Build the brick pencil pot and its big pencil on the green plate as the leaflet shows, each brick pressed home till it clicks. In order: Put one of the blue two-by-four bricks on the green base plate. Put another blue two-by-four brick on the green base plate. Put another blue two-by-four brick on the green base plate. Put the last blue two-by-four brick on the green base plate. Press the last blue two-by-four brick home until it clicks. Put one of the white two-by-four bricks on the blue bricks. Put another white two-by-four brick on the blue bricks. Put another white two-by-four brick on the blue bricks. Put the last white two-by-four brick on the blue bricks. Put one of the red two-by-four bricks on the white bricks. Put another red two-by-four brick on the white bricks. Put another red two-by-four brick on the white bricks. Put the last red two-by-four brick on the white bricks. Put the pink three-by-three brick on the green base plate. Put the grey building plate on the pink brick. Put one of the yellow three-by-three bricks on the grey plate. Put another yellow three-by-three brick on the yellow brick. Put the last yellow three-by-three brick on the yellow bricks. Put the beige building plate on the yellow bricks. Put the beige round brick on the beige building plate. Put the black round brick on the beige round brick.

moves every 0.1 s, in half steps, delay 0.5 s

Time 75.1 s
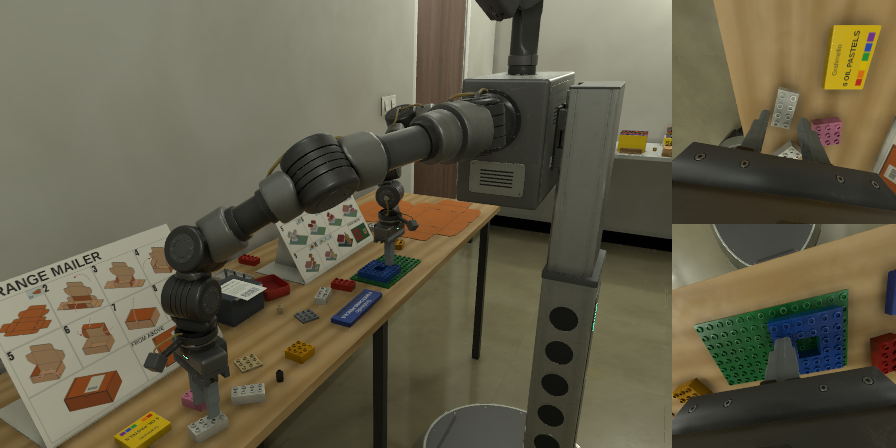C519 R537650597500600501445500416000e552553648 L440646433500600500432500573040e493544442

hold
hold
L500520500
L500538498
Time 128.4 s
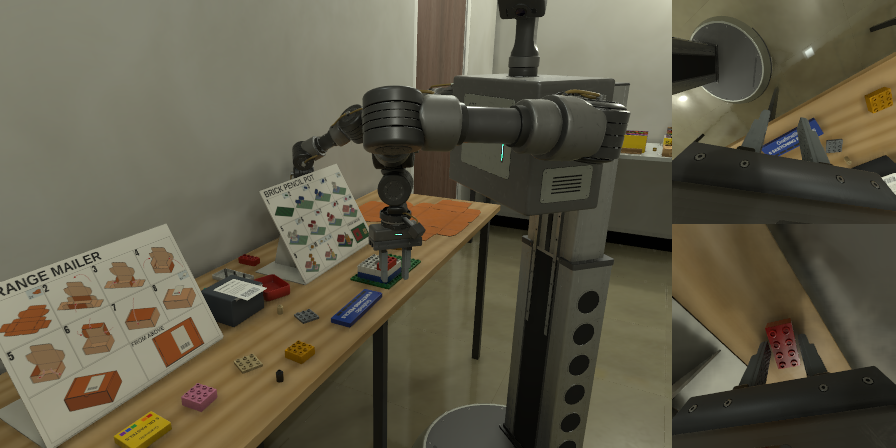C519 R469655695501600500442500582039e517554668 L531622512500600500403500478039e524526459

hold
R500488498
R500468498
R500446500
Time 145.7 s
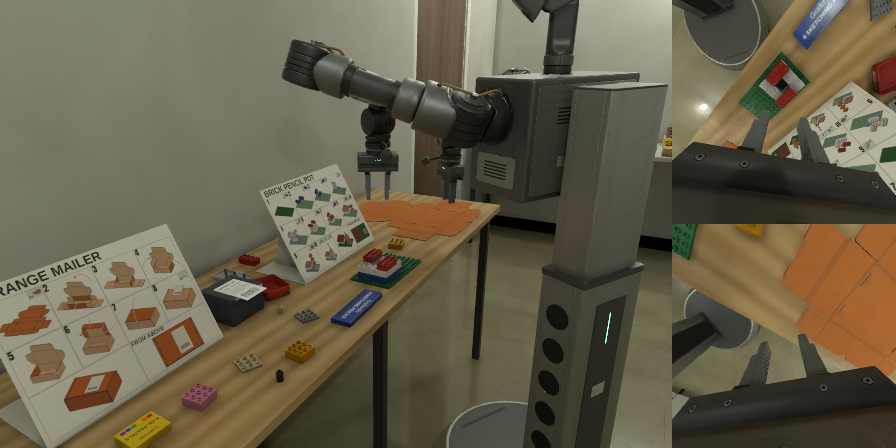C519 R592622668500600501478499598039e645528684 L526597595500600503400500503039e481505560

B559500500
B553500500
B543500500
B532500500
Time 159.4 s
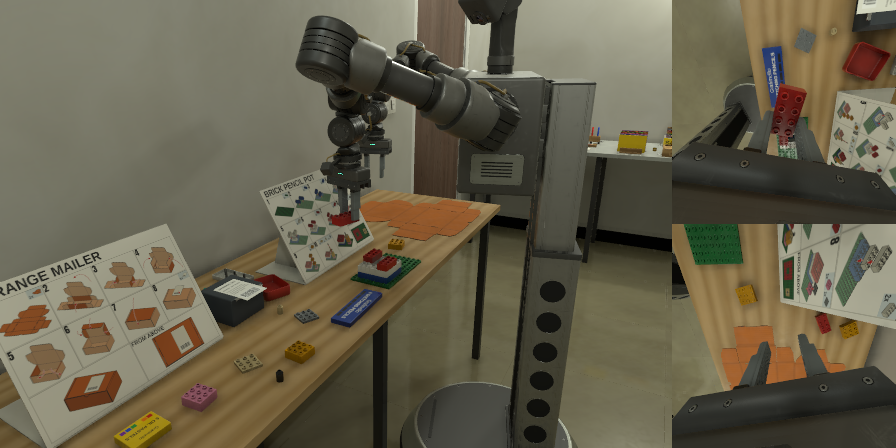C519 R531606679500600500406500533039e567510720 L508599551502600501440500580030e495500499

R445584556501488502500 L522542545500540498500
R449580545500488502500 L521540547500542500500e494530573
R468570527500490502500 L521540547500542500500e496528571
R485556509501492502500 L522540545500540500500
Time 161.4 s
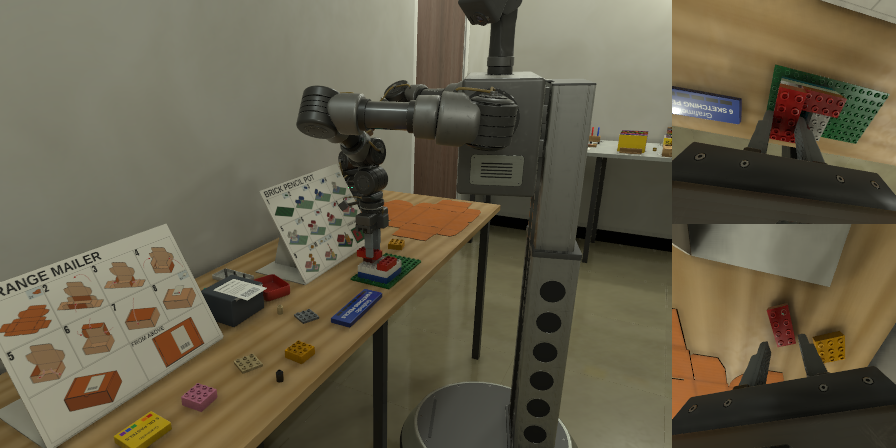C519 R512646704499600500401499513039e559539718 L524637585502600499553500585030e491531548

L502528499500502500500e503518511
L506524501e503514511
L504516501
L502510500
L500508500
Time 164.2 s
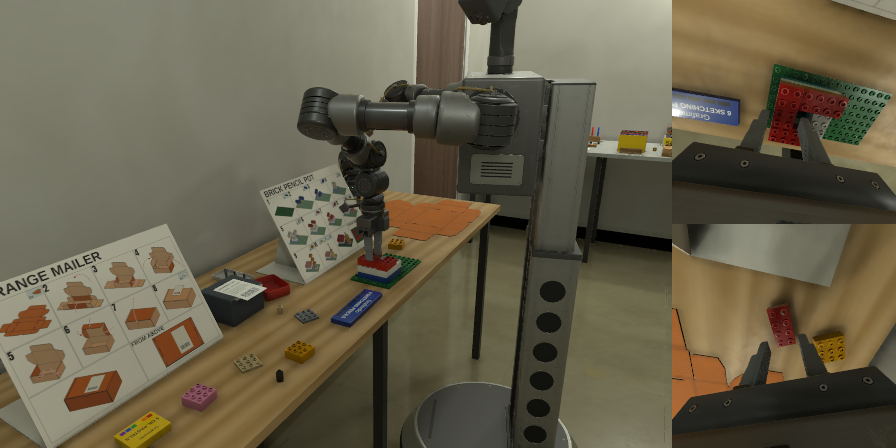C519 R512646704499600500401499513039e559539718 L524638585502600499554500584041e491531549

L485502511
L486506507
L493510504
L498512501
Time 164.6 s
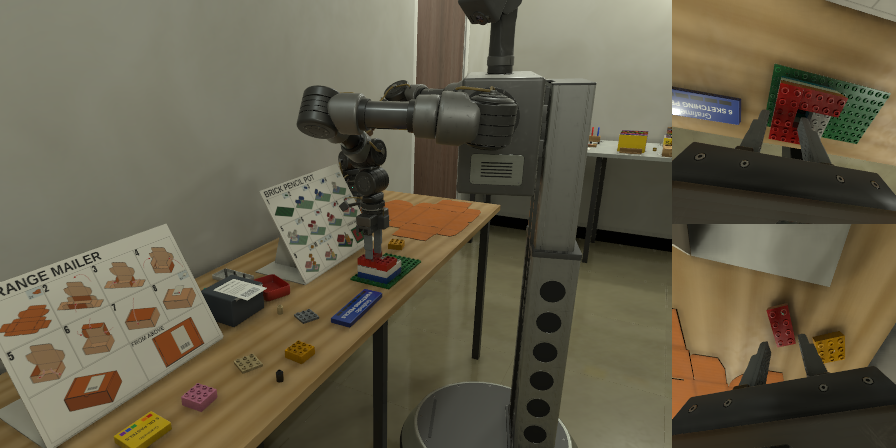C519 R512646704500600500401499513039e559539718 L524637585501600499554500584041e491531549

L500518500
L500524498
L500528498
L500532498500500500500
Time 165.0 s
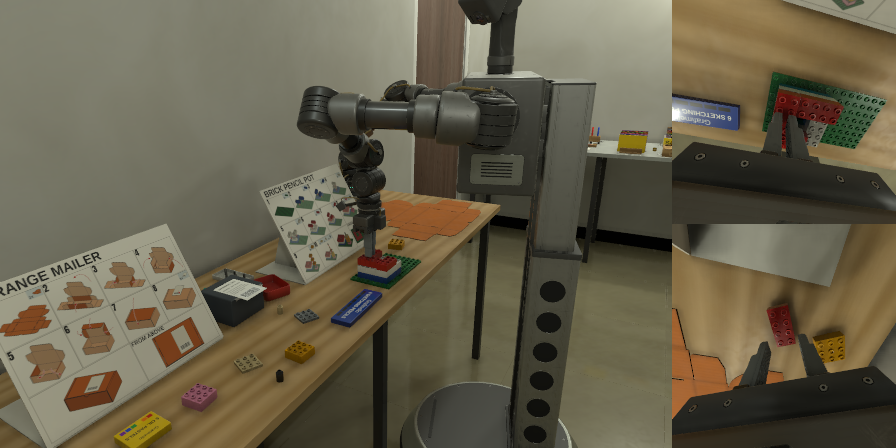C519 R511646704500600500401499513039e559539718 L521639587501600500554500584000e491532549

hold
hold
L500516498
L500504498
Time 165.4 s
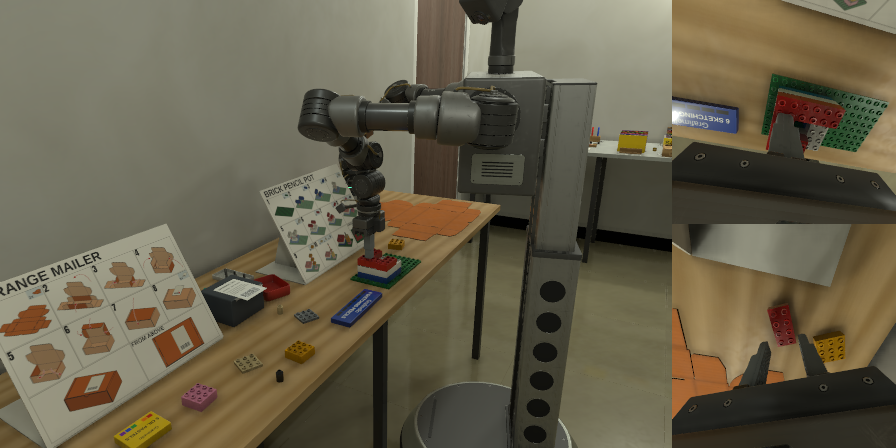C519 R512646704499600500401499513039e559538718 L521640587500600500554500584000e491534549

L500502498
hold
hold
hold
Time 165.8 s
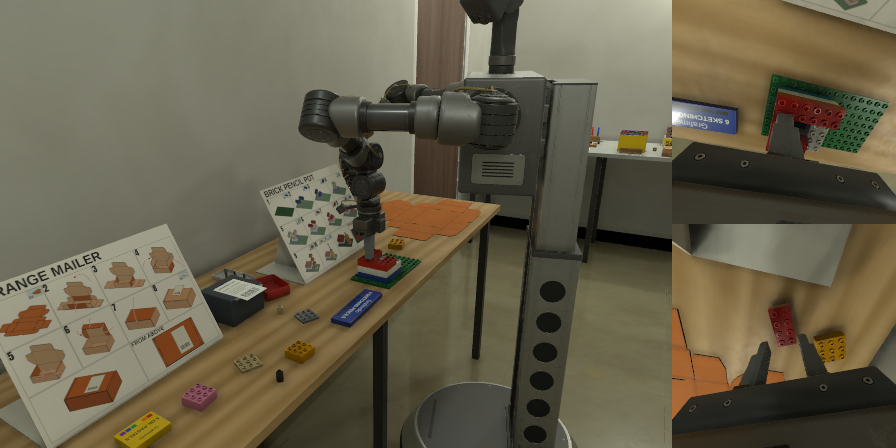C519 R512646704499600500401499513039e559539718 L521640587500600500554500584000e491534549

hold
R500520500
R500540500
R500548500
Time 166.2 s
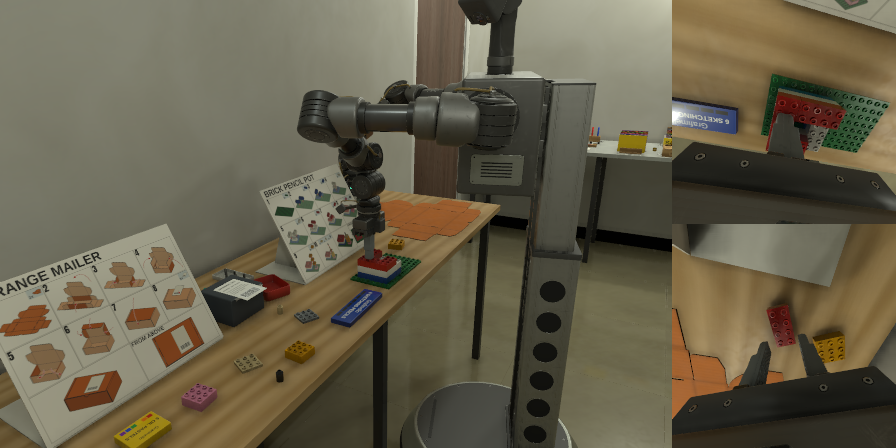C519 R512646704499600500401499513039e559539718 L521640587500600500554500584000e491534549

R500542500
R500526500
R500510500
hold
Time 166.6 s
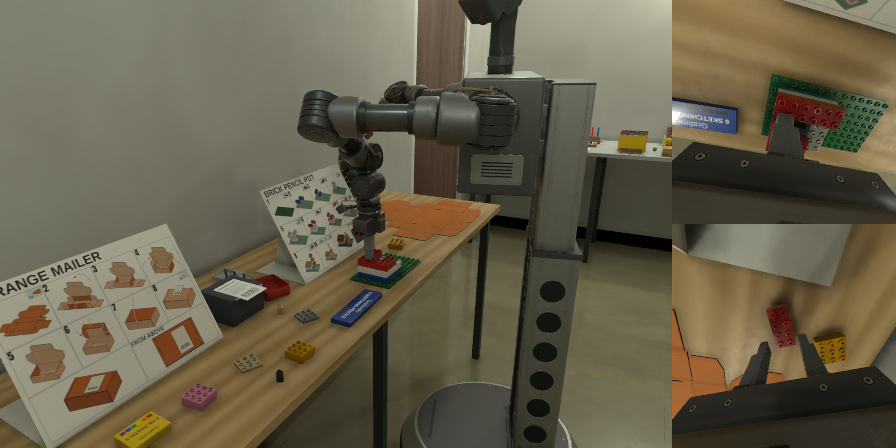C519 R512649704500600500401500513039e558541717 L521640587500600500554500584000e491534549

hold
R500500500500500500461 L500478500500498500540
R500496500 L500450500e502454499
R500474500 L500420500500496500500e505426495
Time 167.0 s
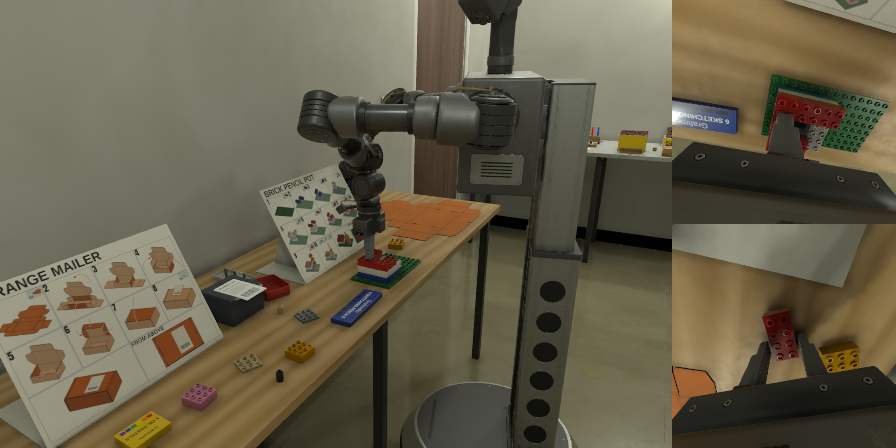C519 R511655704500600500401500513039e557545716 L521640587500600500554500584000e491534549

R507450498 L502404500500494500500
R532440481500490500500 L502392499500492500500
R562444460499480498500e543470534 L500388498500492500500
R582454444498474500500 L500386498500492500500
R592466437500472500500 L500386500498492500500
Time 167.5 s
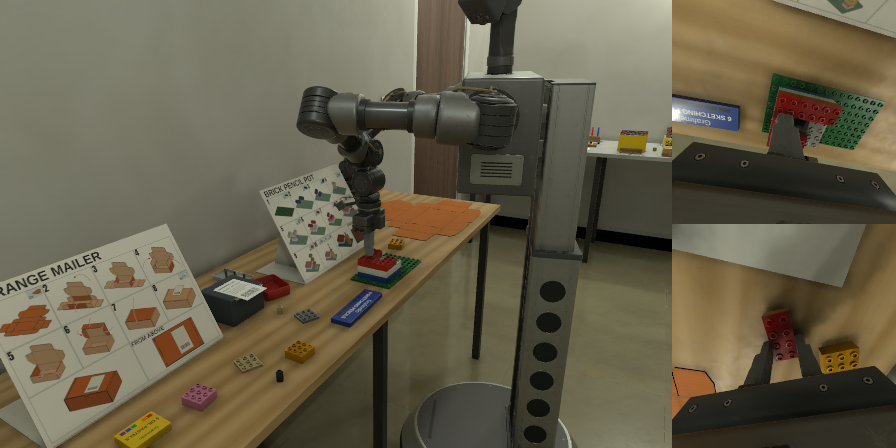C519 R511654705500600500401500513030e557544716 L521632587500600500553500585015e491526548

R598476432500472498500 L500386500498492500500e528404470
R596480429500472498500 L498386500500492500500e534406465
R591480424499472498500 L489390495500492500500
R587482417498470500500 L476394488500492498500
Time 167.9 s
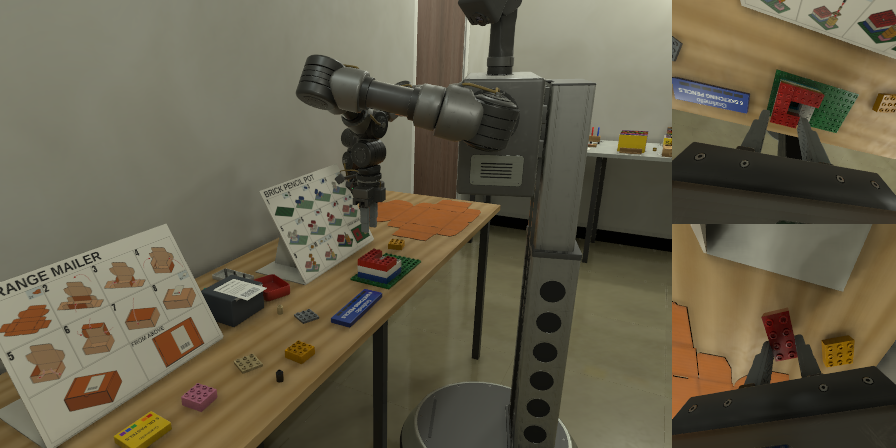C519 R522643698500600500400500502030e565538723 L521609587500600500548500588040e494507543

R578482410500470500500 L458402479500492498500
R570486404500472498500e434504459 L444412469498492500500
R556486394500472498500e404504432 L434420467498492500500
R540486389499472498500e389506408 L434430467500492500500
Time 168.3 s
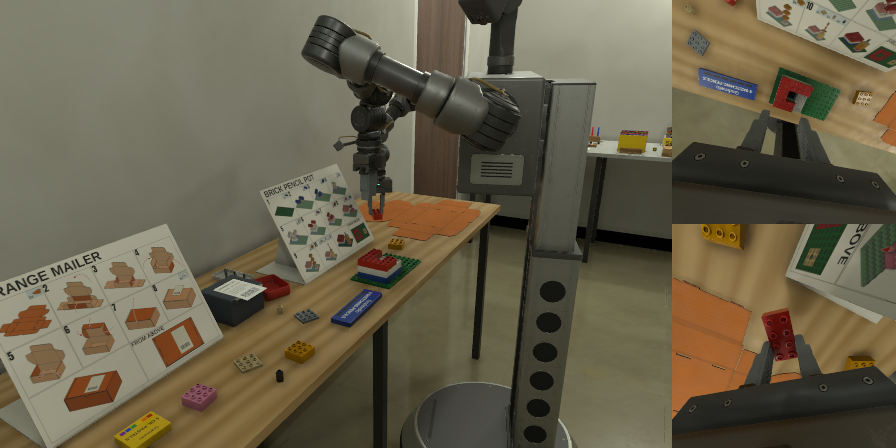C519 R538638686500600500401500485030e570536726 L521589587500600500543500590040e500489535

R521488384499470498500e382506379 L445452472500494500500
R505492382500472500500e379502358 L460472478500496500500
R487492381500472500500e394488349 L478488488
R474496384500472500500e418488360
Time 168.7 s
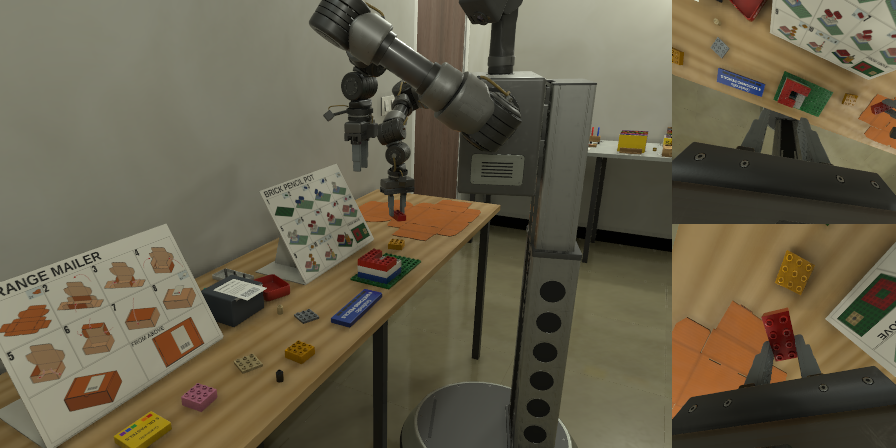C519 R554635667500600500406500465030e558536718 L512569582500600500538500592040e505479522

R460496387498470500500e443488376 Le503496503
R453500391498472500500
R446502394498472500500 L501500502
R442500395500472500500
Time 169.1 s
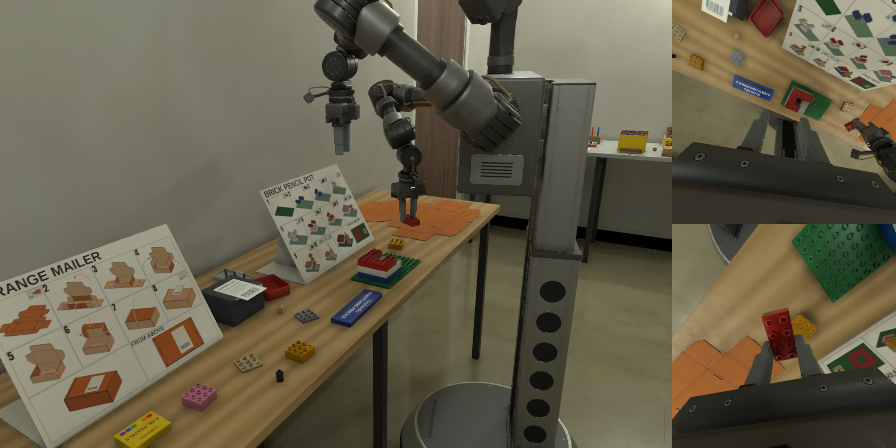C519 R557633644500600500415500447030e535536691 L502560577501600500534500594040e507476516

R441508398500472500500
R445514408500474502500
R456520431498480501500
R470522455498484501500
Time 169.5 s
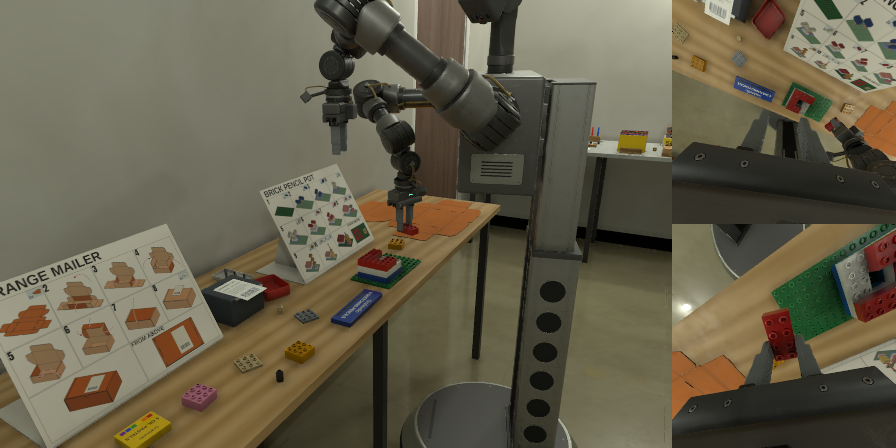C519 R549632621500600500427500431030e525535668 L502560577500600500535500594040e507475516

R485516480
Re500514498
hold
hold
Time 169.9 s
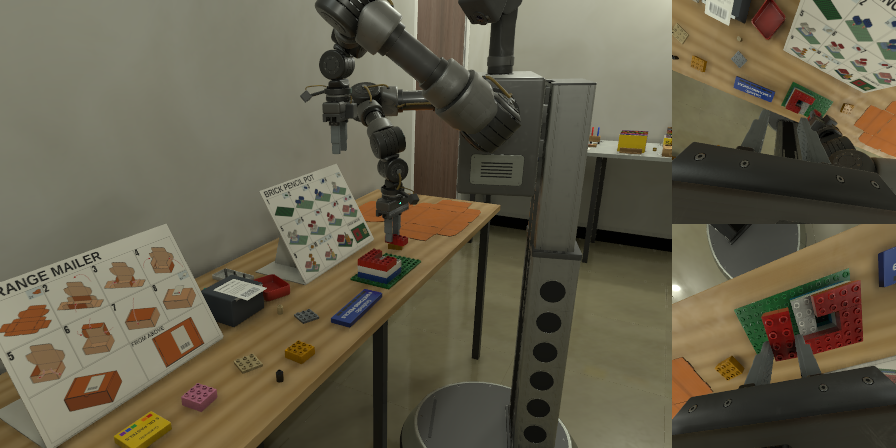C519 R538634602501600500441501419030e522537652 L502560577500600500535500594040e507475516

hold
R500512502
R500524502
R500528502 L500500500
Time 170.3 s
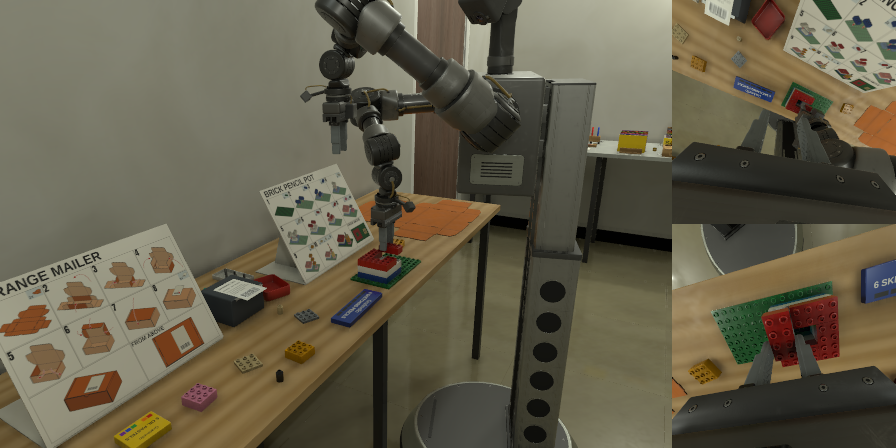C519 R535637598500600499446500416030e522540650 L502560577500600500535500594040e507475516

R496524501
R496518499
R498512500
R500508500
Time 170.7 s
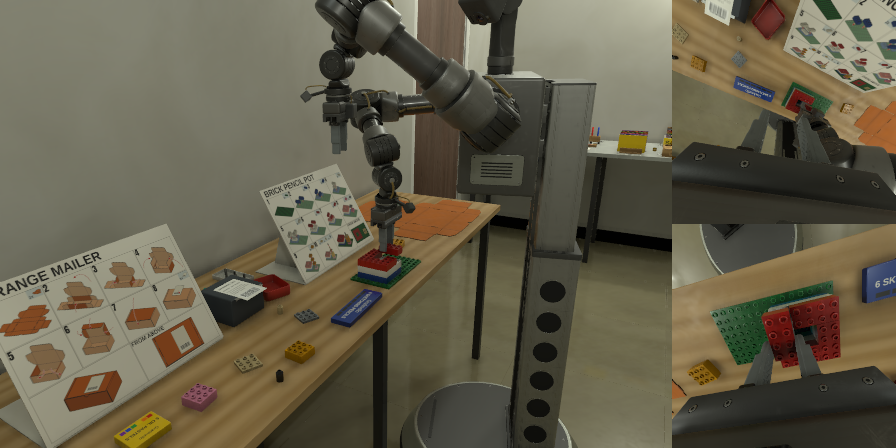C519 R535639598500600500446500416030e522542650 L502560577500600500535500594040e507475516

R502508500
hold
hold
hold
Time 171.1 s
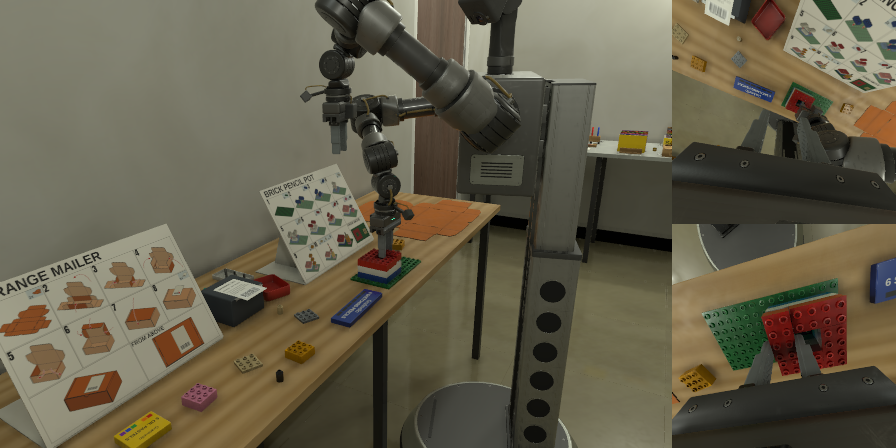C519 R534643598500600499446500416030e523545650 L502560577500600500535500594040e507475516

R500506500502500500511
hold
hold
R502504500
R502494500
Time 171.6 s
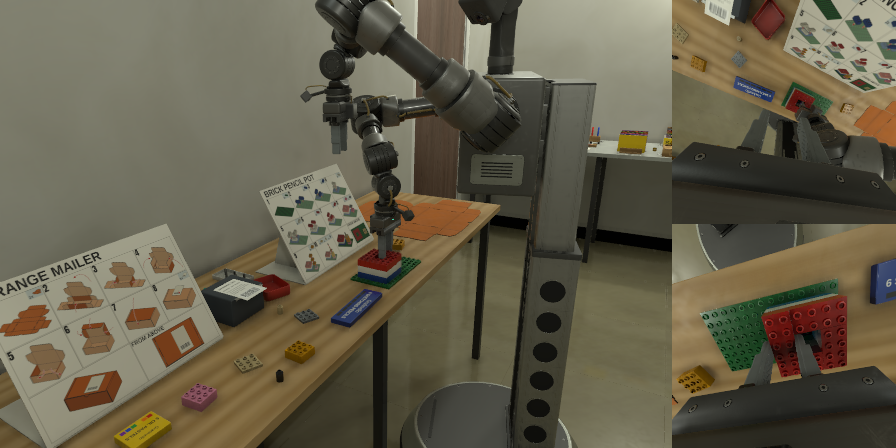C519 R534643598500600499446499416030e523545650 L502560577500600500535500594040e507475516

R502484500
R500472500
R500466500
R500470500
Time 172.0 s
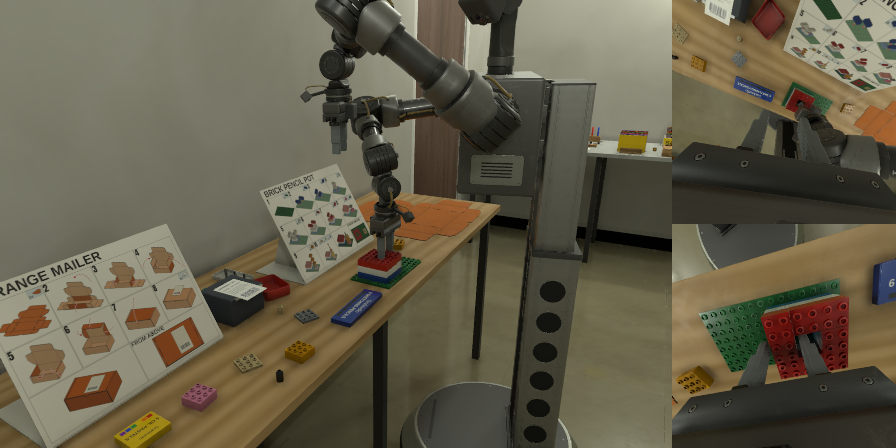C519 R534644598500600500446500416041e523546650 L502560577500600500535500594040e507475516

R500484502
hold
R500500500
hold
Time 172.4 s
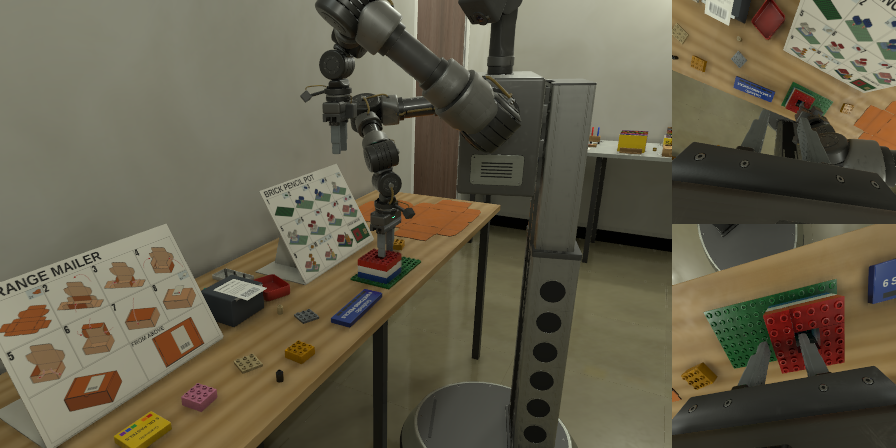C519 R534640598500600500446500416041e522542650 L502560577500600500535500594040e507475516

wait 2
R507500496500500500460
R513500491
R515502489
R513506491
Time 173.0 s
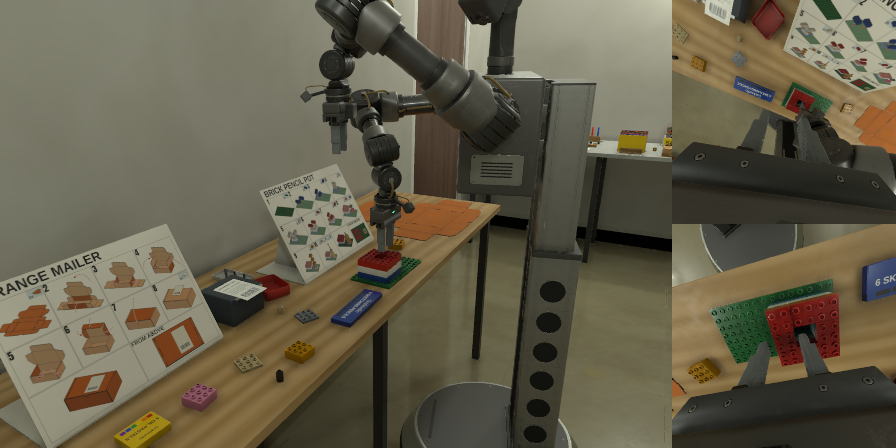C519 R534638598500600500446500416041e522541650 L502560577500600500535500594040e507475516

R507510496
R502512499
R500518500
R500522500
R500528500
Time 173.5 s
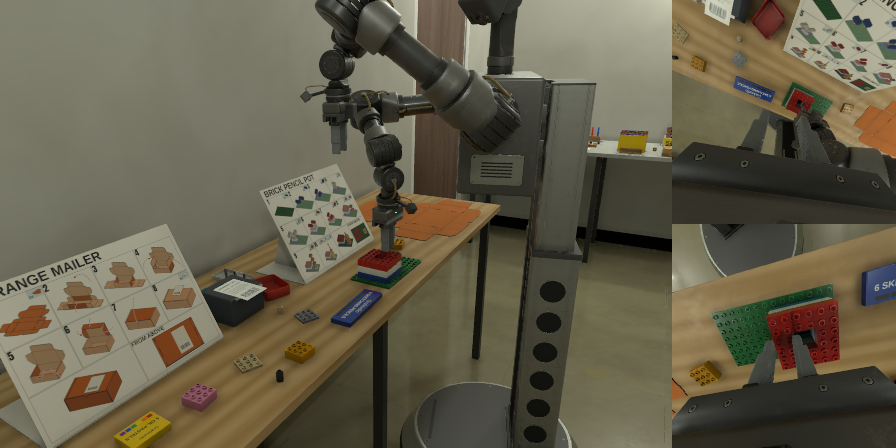C519 R536638596500600500446500416010e522542648 L502560577500600500535500594040e507475516

R500530500
hold
hold
R500516500
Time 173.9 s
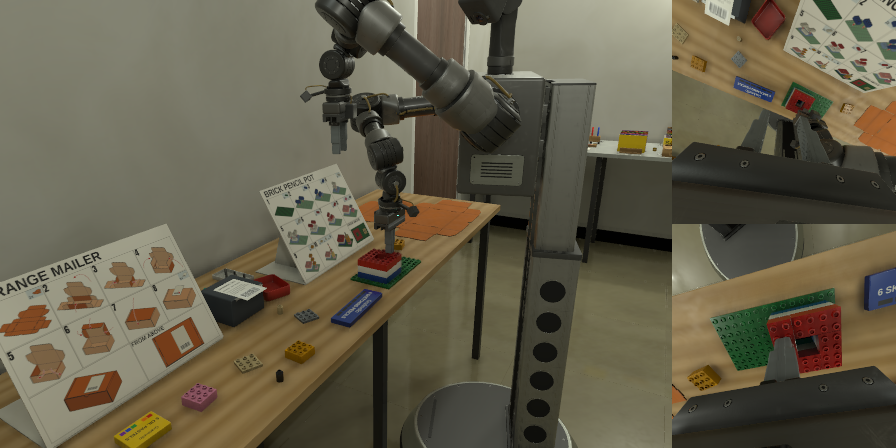C519 R537640596500600500446500416000e522543648 L502560577500600500535500594040e507475516

R500504500
R500502500
hold
hold
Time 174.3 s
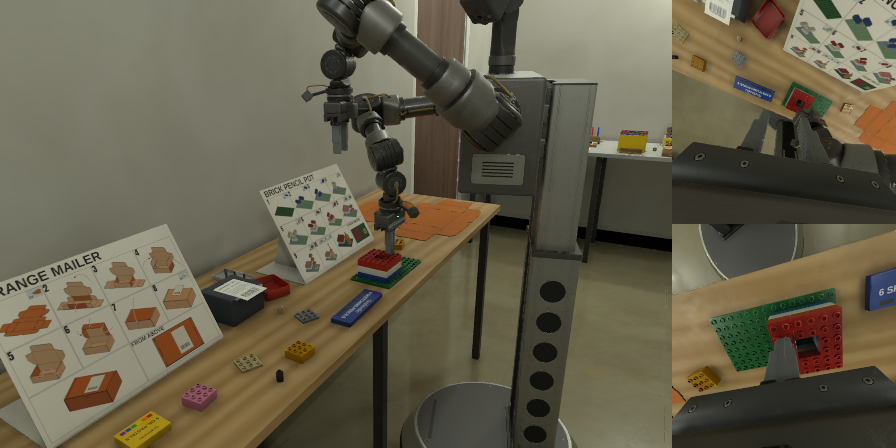C519 R537640596500600500446500416000e522544648 L502560577500600500535500594040e507475516

hold
hold
R500478500500504500540e498476500
R499450504500508500500
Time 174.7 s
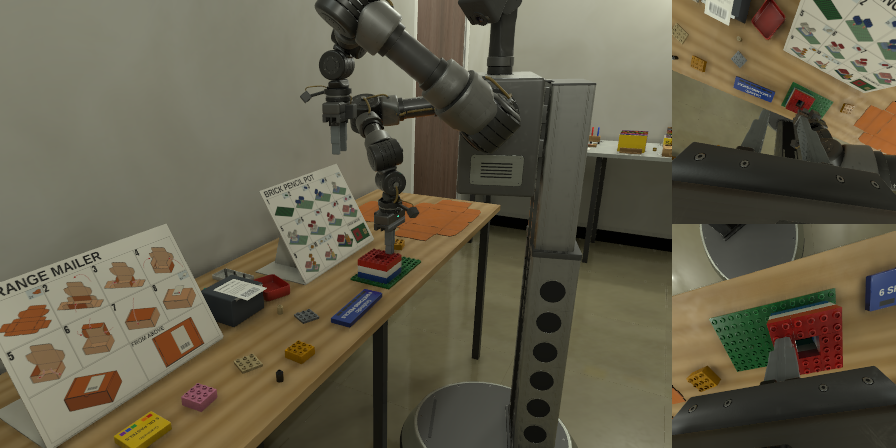C519 R537640596500600500446500416000e522544648 L502560577500600500535500594040e507476516

R498424522500514500500
R497414543500520500500
R495408563500524500500e511416569
R494410573500524498500e522394578
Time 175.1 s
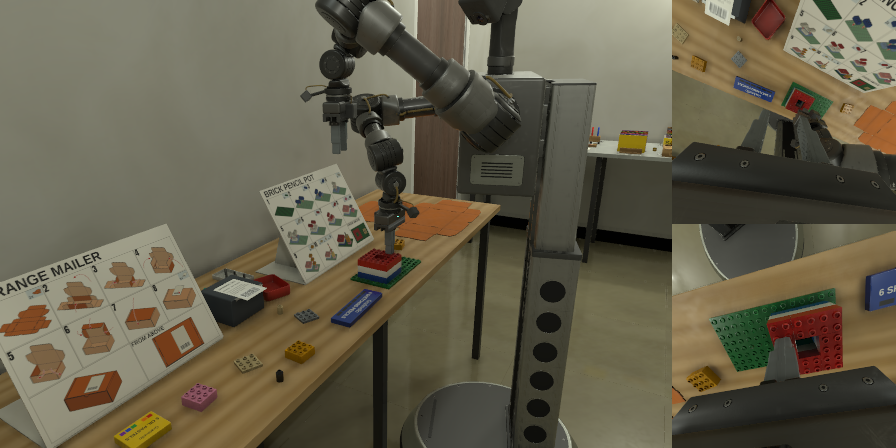C519 R537638596500600500444500417007e522543648 L501560577500600500535500594040e507475516

R493412579500524498500e533390583
R494412579500524498500e542404587
R494408579500524500500
R494412579500524500500
